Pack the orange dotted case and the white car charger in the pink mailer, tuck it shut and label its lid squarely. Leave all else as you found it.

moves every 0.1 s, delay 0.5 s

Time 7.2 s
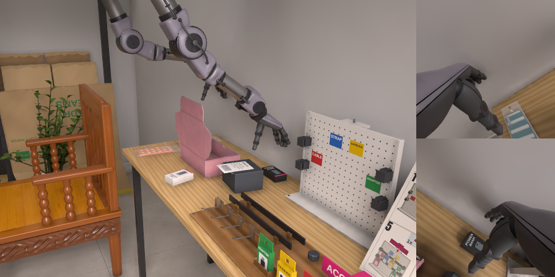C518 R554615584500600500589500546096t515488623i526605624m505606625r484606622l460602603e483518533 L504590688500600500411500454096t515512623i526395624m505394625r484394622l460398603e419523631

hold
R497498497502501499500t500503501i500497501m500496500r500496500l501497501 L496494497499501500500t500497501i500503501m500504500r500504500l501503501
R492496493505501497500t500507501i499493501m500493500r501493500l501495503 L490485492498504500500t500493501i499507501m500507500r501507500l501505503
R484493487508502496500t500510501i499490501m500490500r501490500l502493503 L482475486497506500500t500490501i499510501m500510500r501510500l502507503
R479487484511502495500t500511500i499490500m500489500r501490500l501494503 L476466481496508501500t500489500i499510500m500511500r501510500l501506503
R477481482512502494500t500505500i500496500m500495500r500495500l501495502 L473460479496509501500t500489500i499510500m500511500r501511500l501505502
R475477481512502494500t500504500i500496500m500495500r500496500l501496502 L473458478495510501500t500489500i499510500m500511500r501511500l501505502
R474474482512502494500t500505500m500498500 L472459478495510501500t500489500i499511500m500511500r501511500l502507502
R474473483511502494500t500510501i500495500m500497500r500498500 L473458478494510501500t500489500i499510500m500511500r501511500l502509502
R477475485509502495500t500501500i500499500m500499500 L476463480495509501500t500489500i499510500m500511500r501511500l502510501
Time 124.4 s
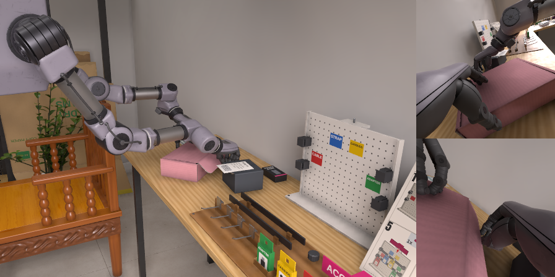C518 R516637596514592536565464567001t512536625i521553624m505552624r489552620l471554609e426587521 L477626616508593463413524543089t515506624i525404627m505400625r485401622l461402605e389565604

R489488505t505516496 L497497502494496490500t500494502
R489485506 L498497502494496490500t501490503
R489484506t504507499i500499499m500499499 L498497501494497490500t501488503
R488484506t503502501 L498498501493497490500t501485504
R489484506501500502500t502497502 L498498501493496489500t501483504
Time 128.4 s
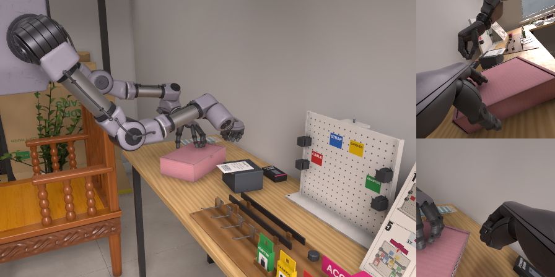C518 R516612598492587548559465573000t515544622i521554625m505553624r489552620l471554609e437583517 L477627616502594465414520547089t515506624i525404627m505400625r484399621l461402605e392559607

R506498484495508501500t500486501i501509500m500510501r499512501 L497483499
R509499475493513502500t500487501i501511501m500511501r499512501l498509500 L495472500r500501500
R512500470492516501500t500488500i501511500m500511500r499510500l497512500 L493468502r500496499
R513503466492518501500t500490500i501509500m500509500r499509500l498511500 L482469506r499495499
R512506465492518500500l498507500 L471473508
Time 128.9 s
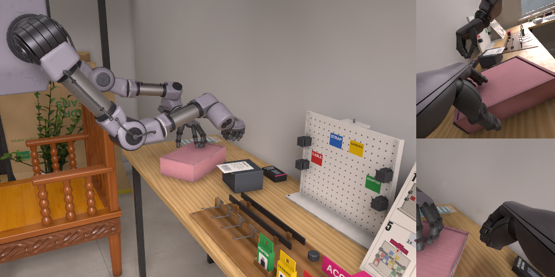C518 R517611598492587548559465573000t515542623i521556625m505555624r489554621l470556609e437583517 L477626616501594466414518548090t515506624i525404627m505400625r485401622l461402605e394557607

R510507465493518499500 L463478509
R509506465493518497500 L462479509r500499500
R510503464494518496500 L462479510
R509502463494518494500 L462479510
R508501464495518493500 L468483508
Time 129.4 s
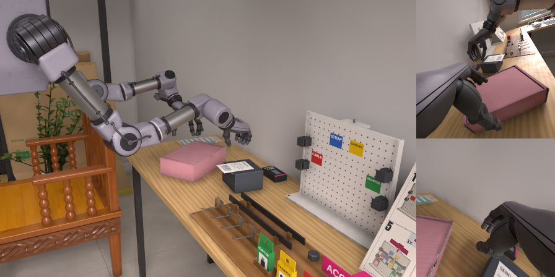C518 R523612583501593538577475559032t515523624i523571625m505571625r487571621l467571610e434586513 L472612617500594467414517548090t515506624i525404627m505400625r485402622l461402605e388568601

R506499464495518492500 L474487507
R505496466496517490500 L485492504
R502493468497515488500
R499492471497513486500
R496491473498512485500
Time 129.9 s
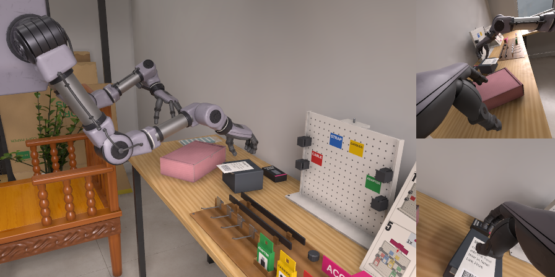C518 R528614564517595525590475535036t515521624i523572625m505572625r487573621l467573609e428590507 L453601622500594467414517548090t515506624i525404627m505400625r484400622l461402605e377579600

R491491479499509484500 L500500501
R486491485500506482500
R478495494501501481500
R470501501501497481500
R462512508501492483500
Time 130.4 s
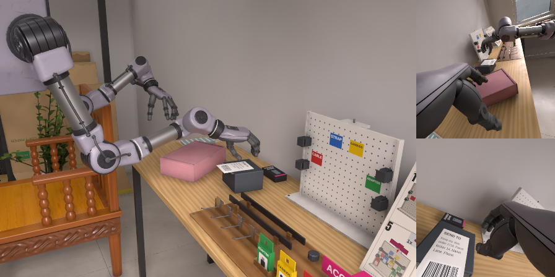C518 R530610547541591512590458512036t515521624i523572625m505572625r487573621l467573609e420595500 L448598623500594466414517548090t515506624i525404627m505400625r484400622l461402605e372582602

R458521514500488486500
R458533516500486491500
R462539514500487494500
R471539510500489498500
R480532507500492500500
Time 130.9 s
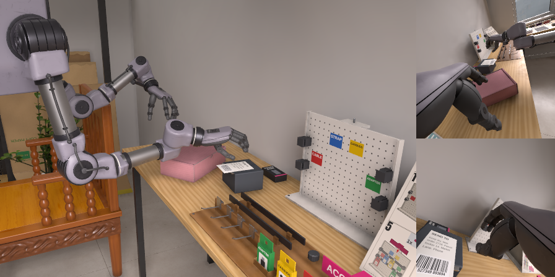C518 R521607543567573511573432507036t515521624i523572625m505572625r487573621l467573609e406599491 L448598623499594466414517548090t515506624i525404627m505400625r484400622l461402605e372582602

R490519504
R497508501500498500500
hold
hold
R508500504
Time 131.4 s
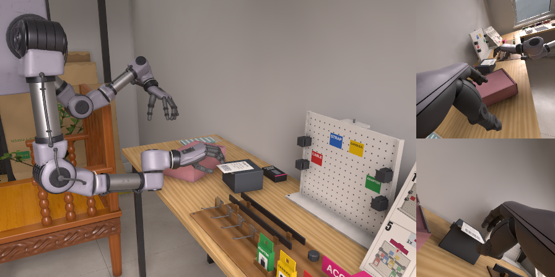C518 R503623549573564524561423520036t515521624i523572625m505572625r487573621l467573609e395599478 L447598623499594466414517548090t515506624i525404627m505400625r484400622l461402605e372582602

R515500509
R518499509
R516499507
R514501505
R513501505
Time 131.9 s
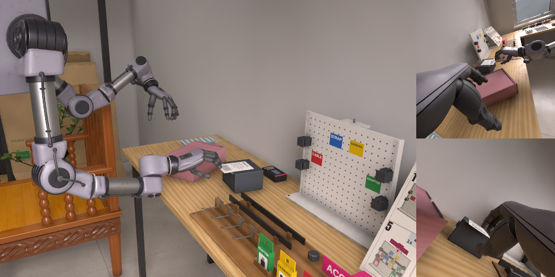C518 R501626550572564526560423522036t515521624i523572625m505572625r487573621l467573609e396599476 L448598623500594466414517548090t515506624i525404627m505400625r484400622l461402605e372582602

R509500503
hold
hold
R499500500
Rt500502500i500499500m500499500r500499500l500498500
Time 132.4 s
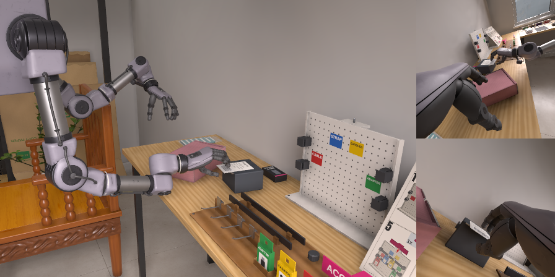C518 R509626554572564526560423522036t515521624i523572625m505572625r487573621l467573609e403599481 L447598623499594466414517548090t515506624i525404627m505400625r484400622l461402605e372582602

Rt500505500i500496500m500495500r500495500l501495500
hold
Rt500504500i500496500m500495500r500495500l501495500
Rt500503500i500496500m500495500r500495500l501495500
Rt500503500i500496500m500495500r500496500l501495500
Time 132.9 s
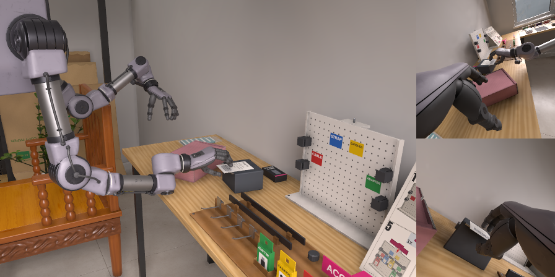C518 R511626554572564526560423522036t515521624i523572625m505572625r487573621l467573609e405599482 L447598623500594466414517548090t515506624i525404627m505400625r484400622l461402605e372582602

Rt500503500i500496500m500495500r500495500l501495500
Rt500503500i500496500m500495500r500495500l501495500
Rt500504500i500496500m500495500r500495500l501494500
Ri500496500m500495500r500495500l501494500
Rt500504500i500496500m500495500r500495500l501494500
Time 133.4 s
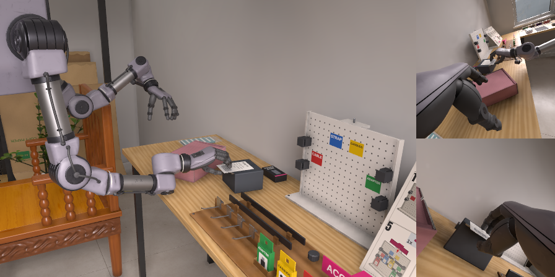C518 R511626555572564526560423522024t515527624i522566625m505565625r488566621l468565609e405599482 L448598623500594466414517548090t515506624i525404627m505400625r484400622l461402605e372582602

Rt500504500i500496500m500495500r500495500l501494500
Rt500504500i500496500m500499500r500495500
Rt500505500i500496500r500495500
Rt500503500i500495500m500500499
Rt499500500i500495500
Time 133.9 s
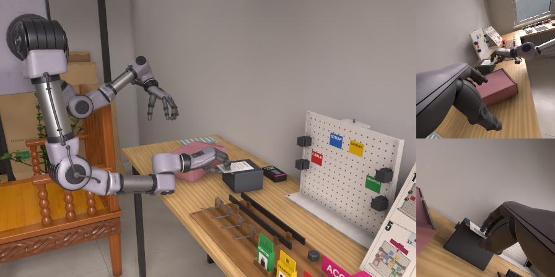C518 R511626555572564526560423522012t515532624i522561625m505557625r488559622l470557610e405599482 L448598623500594466414517548090t515506624i525404627m505400625r484400622l461402605e372582602

Rt500505498i500499499m500498499
Rt501510497i500498498m500497499
hold
Ri500497499l500499500
R501500500t501507498r500498499
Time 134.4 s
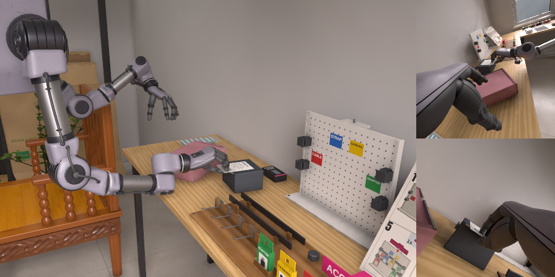C518 R511626554572564526560423522007t515534625i521555626m505557625r489553622l471552610e404599482 L447598623499594466414517548090t515506624i525404627m505400625r484400622l461402605e372582602

R501495500i500496499m500496499
R501489500t500507498
R501484500t500507498i500495498m500497499r500498499
R500482500t500506498i500495498r500498499
R499478500t501507498i500494498m500497499r500499500
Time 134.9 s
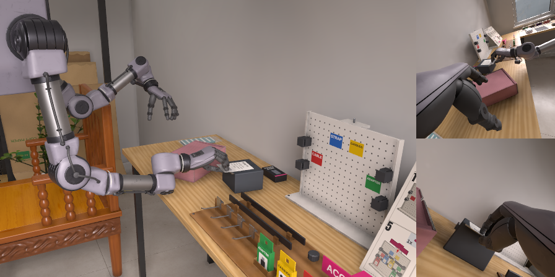C518 R511626554572564526560423522003t515537624i521555625m505556625r489553622l471552610e404599482 L447598623500594466414517548090t515506624i525404627m505400625r484400622l461402605e372582602

R499474500t501508497
R500471500
R500469501t501509497i500494498m500496498r500499500
R500469500l500499500
R500473500
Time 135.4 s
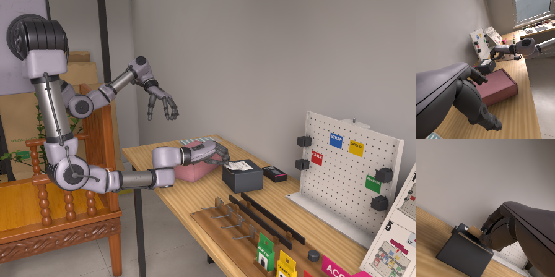C518 R511619554572564526560424522000t515541623i521553624m505554625r489551621l471551610e403599482 L448598623500594466414517548090t515506624i525404627m505400625r484400622l461402605e372582602

R500483500i499493497
hold
hold
hold
B500504498
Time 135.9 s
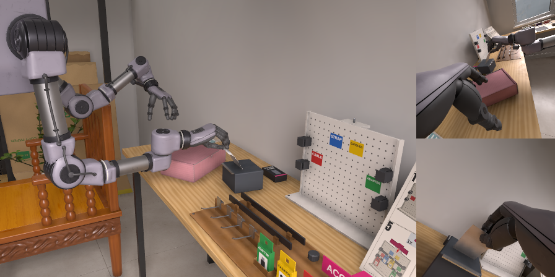C518 R511604555572564527561424522000t515542623i521553625m505553625r489550621l471551610e399600486 L448598623500594466414517548090t515506624i525404627m505400625r484400622l461402605e372582602

B499514492
B498529484
R498501502 B498544475
B498555469
B498560467
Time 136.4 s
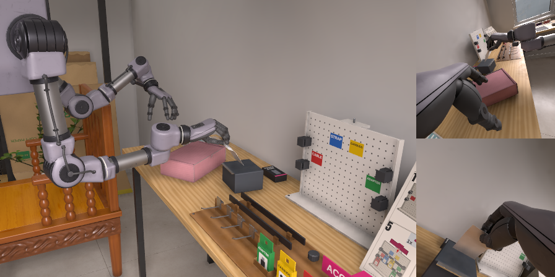C518 R511601555572564526560423522000t515541623i521552624m505553625r489550621l471550610e398600489 L448598623500594466414517548090t515506624i525404627m505400625r484400622l461402605e372582602

B497562466
B497558468
B498549472
B499536479
B499520489
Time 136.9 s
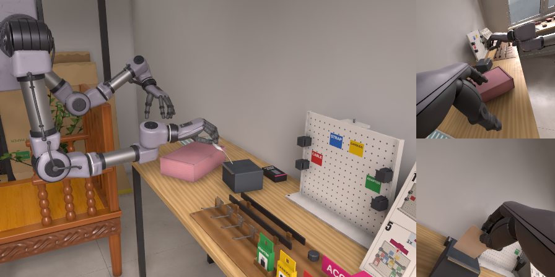C518 R500601557574564521562423517000t515541623i521552624m505553625r489550621l471550610e385600498 L442598631497594466418517554090t515506624i525404627m505400625r484400622l461402605e367582613

hold
hold
hold
hold
hold
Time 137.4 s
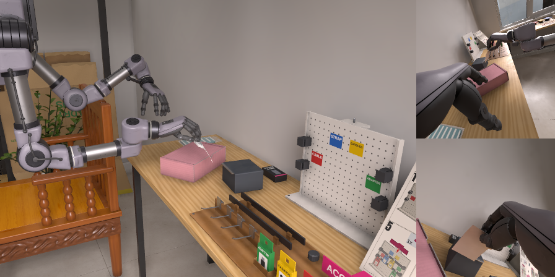C518 R486601563575564514563423511000t515541623i521552624m505553625r489550621l471550610e365600516 L436598641494594467423517562090t515506624i525404627m505400625r484400622l461402605e359582632

hold
hold
R496494489500499500500
R491487478500497500500
R486480466500494500500
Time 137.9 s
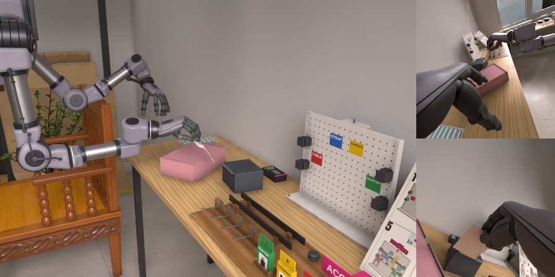C518 R487601562575564513563423511000t515541623i521552624m505553625r489550621l471550610e364600517 L436598641494594467423517562090t515506624i525404627m505400625r484400622l461402605e358582633

R484476462500491500500
R484476469500487500500
R485480482500484500500
R489486496500482500500
R492491506500482500500
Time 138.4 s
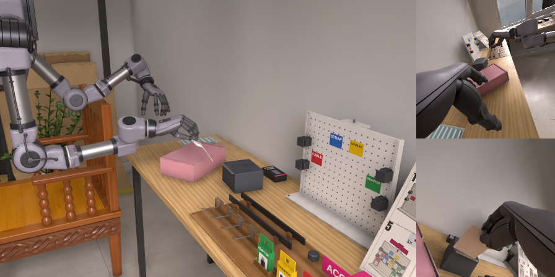C518 R484598557575564516563423513000t515541623i521552624m505553625r489550621l471550610e362600514 L436598641494594467423517562090t515506624i525404627m505400625r484400622l461402605e358582633

R495496515500482500500
R498500523500482500500
R501504532500482501500t501508498m500495498r500499500
R503507539500482501500
R505511546500482500500
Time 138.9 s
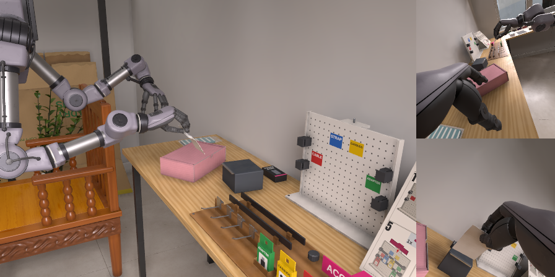C518 R477588547568564535557423529000t515541623i521552624m505553625r489550621l471550610e360594488 L436598641494594467423517562090t515506624i525404627m505400625r484400622l461402605e358582633

R507514549500484500500
R509516551500486501500
R510517551500488501500
R512519551500491501500
R512519548500493500500
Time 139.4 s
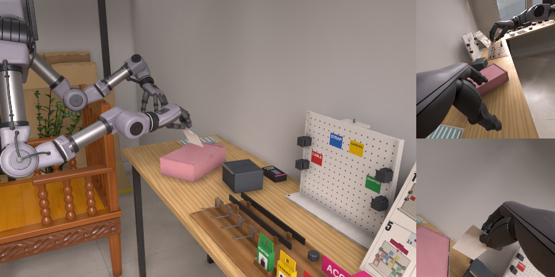C518 R476589563554564554545423546000t515541623i521552624m505553625r489549621l471550610e369593486 L436598641494594467423517562090t515506624i525404627m505400625r484400622l461402605e358582633

R510518541500495500500
R507514531500497501500
R504508517500499501500
hold
hold
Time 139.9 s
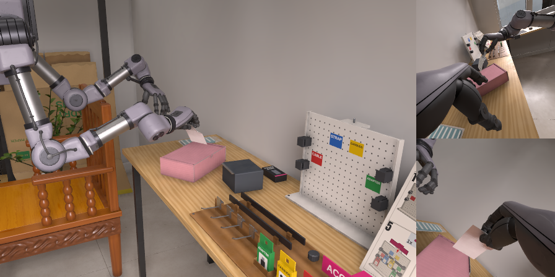C518 R480598588542564564535423554000t515541624i521552624m505553625r489549621l471550610e380597508 L436598641494594467423517562090t515506624i525404627m505400625r484400622l461402605e358582633

hold
R499506498500501500500
R498512497500502500500
R497516495
R496515493
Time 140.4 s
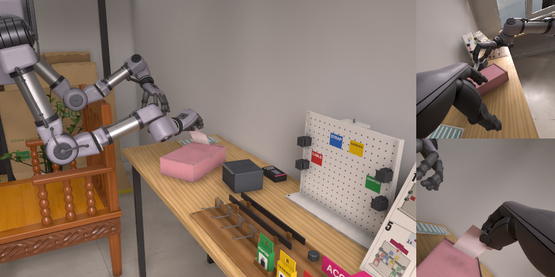C518 R483602600539564566533423555000t515541624i521552624m505553625r489549621l471550610e384596521 L436598641494594467423517562090t515506624i525404627m505400625r484400622l461402605e358582633

R495515490
R493516488
R493516489
R494517490
R496517492
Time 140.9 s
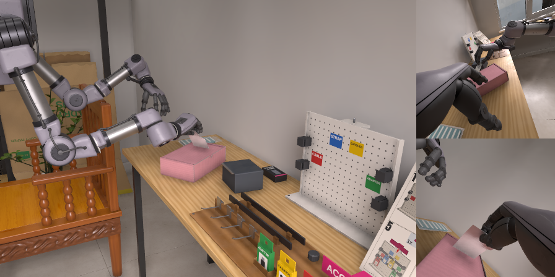C518 R482607598540564565534423555000t515541624i521552624m505553625r489549621l471550610e382597520 L436598641494594467423517562090t515506624i525404627m505400625r484400622l461402605e358582633

R496518493
R496519494
R497518495
R498512497
hold
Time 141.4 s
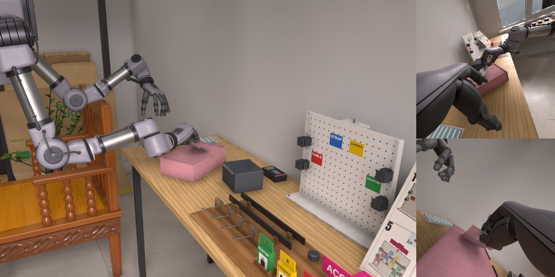C518 R479615593541564565534423555000t515541624i521552624m505553625r489549621l471550610e380597514 L436598641494594467423517562090t515506624i525404627m505400625r484400622l461402605e358582633

Rt501509497i499492498r500497499l500499500
hold
R500500501499500501500t501507497i500494498m500496498r500498499
R501499503494499504500t500503499i500499499m500499500r500500499
R503497506489499507500t500501500i500501499m500501500r500501500l500501500
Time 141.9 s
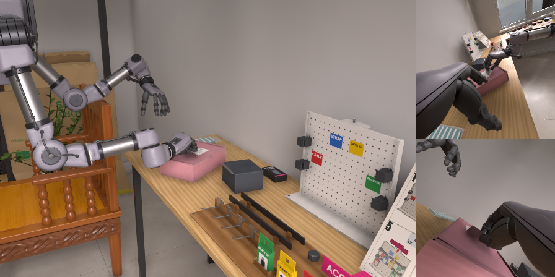C518 R478623590541564565534423554000t515541624i521552624m505553625r489550622l471550610e380597510 L436598641494594467423517562090t515506624i525404627m505400625r484400622l461402605e358582633

R504496507486500509500t501500500i500502500l500502500
R504497506485501509500t500499500m500502500r500501500l499502500
R504497506484500509500i500502500m500502500r500501500l499502500
R505498506484500510500t500497500i500503500m500504500r500504500l499504500
R505499506485500509500t500492500i501507500m500508500r499508500l499506500
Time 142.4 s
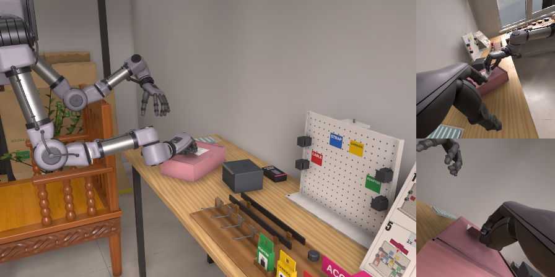C518 R478623591537569562536428559000t515540624i521552625m505552625r489550621l471549610e379597512 L436598641494594467423517562090t515506624i525404627m505400625r484400622l461402605e358582633

R504500507484500509500t500486500i501511500m500511500r499510500l497516501
R504500507484500509500t500482500i501513501m500512501r499511500l497512500
R504500507484500509500t500480499i501513501m500512501r499514500l497514500
R504501506485500509500t500480498i501512500m500511500r499515500l498509500
R504502506484499509500t500480498i501512500m500511500r499514500l498512500
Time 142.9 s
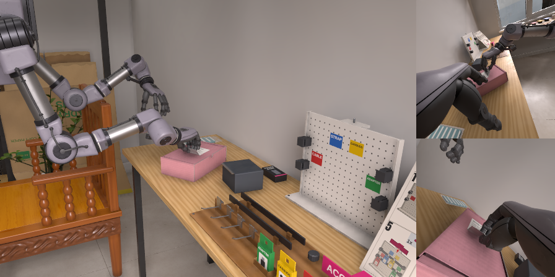C518 R479622593524588541546452575002t515538624i521555625m505556625r489553622l471553609e382597525 L436598641494594467423517562090t515506624i525404627m505400625r484400622l461402605e358582633

R504502506485499509500t500481498i501512500m500511500r499512500l498511500
R503502506485500509500t500484498i501512500m500512500r499512500l497513499
R503503506484500509500t500486498i501511500m500512500r499512500l497512499
R503504506485499509500t500487499i501511500m500512500r499512500l498511498
R502502503490500506500t500490500i501509500m500510500r499509500l498507498
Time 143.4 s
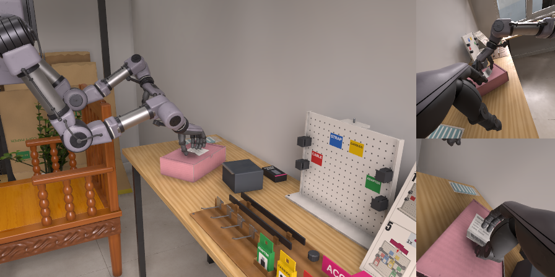C518 R481623595509598515551482584046t515513623i523574625m505574625r487573622l467572610e390592539 L436598641494594467423517562090t515506624i525404627m505400625r484400622l461402605e358582633

R498504498t500495501i501512500m500509500l499504498
R495506496t500507503i501511500m500507500
R496506497t500511503i501510499m500505500
R496506498i501509499m500503500
R496506498t500507501i500503499m500499500
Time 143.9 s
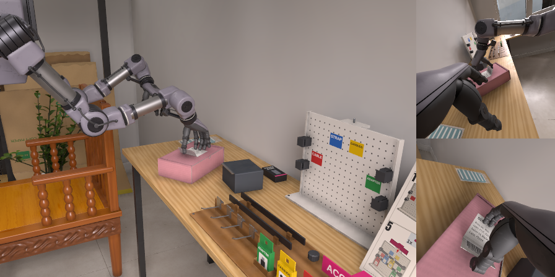C518 R482623598494599490550512586083t515491621i524587626m505590625r485592622l463591608e400582551 L436598641494594467423517562090t515506624i525404627m505400625r484400622l461402605e358582633

R495506497t500509501i500497500m500496500
R495505496t500513501i500493500m500494500
R495505496499499501500
R495505495t500504500i500495500
R496505495t500498500i500498500m500500501
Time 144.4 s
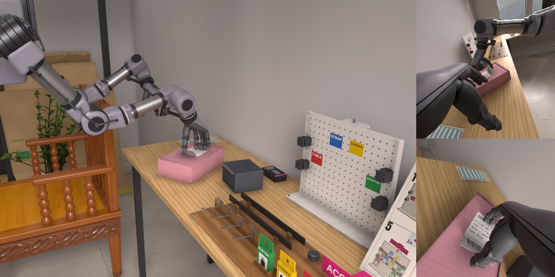C518 R482623596493599489551513585085t515497624i525595626m505598625r485595622l463591608e400582552 L436598641494594467423517562090t515506624i525404627m505400625r484400622l461402605e358582633

R496504495t500495500
R496504495t500494500i500499501m500501500
R497503496t500495499
R497495496501500500500t500496499i500501500m500499500
R498485496503500498500
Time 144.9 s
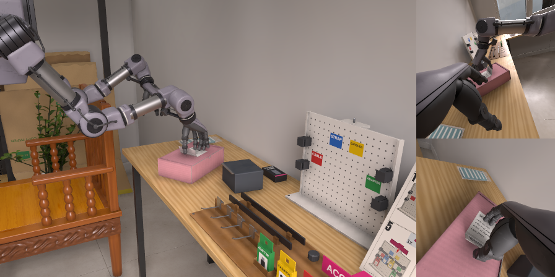C518 R481623595494599489551513585069t515509625i525594625m505593625r485595622l463591608e399583551 L436598641494594467423517562090t515506624i525404627m505400625r484400622l461402605e358582633

R501480500505500497500t500496500i500501500m500501500
R505483506505500497500
R508497512505500497500
R508510515504500497500
R505518510
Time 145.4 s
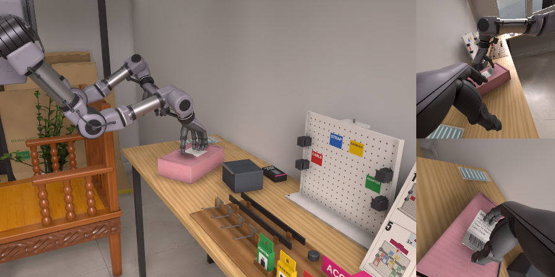C518 R479622593494599490551512585077t515502625i525594626m505594625r485595622l463591608e399584550 L436598641494594467423517562090t515506624i525404627m505400625r484400622l461402605e358582633

R503519504
R501517500501500500500
R500514499
R500508499
R499506499
